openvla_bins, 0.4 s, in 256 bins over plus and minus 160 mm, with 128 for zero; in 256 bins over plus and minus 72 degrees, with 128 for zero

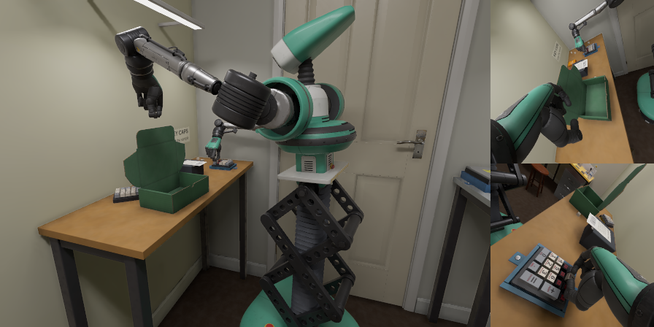R -167 -11 1432, 0 97 25, -32 24 -92, 4, tips 18 32 107, 18 58 108, 7 45 63, -10 43 56, -22 41 51. L -268 -134 757, -1 97 26, 12 26 -96, 16, tips 17 -25 107, 17 -69 108, 7 -43 74, -10 -40 66, -21 -39 60. Base. Camera 392, 0 -97 -26

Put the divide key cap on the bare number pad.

128 129 128 128 128 128 14 128 123 131 127 134 131 128 128 128 128 128 128 128 128 128 128 128 128 128 128 128 43 128 128 128 128 128 128 128 128 128 128 128 128 128 128 128 128 128 128
